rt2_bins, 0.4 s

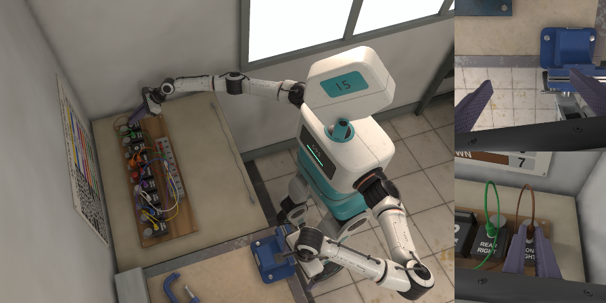R 664 -678 83, 77 -12 -62, -15 -99 0, 13. L 399 300 281, 0 0 -100, 0 -100 0, 128. Base. Camera 742 540 1576, -22 -48 -85, -89 45 -2

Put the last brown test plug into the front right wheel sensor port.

0 127 129 112 127 131 127 255 128 128 128 128 128 128 0 128 128 128
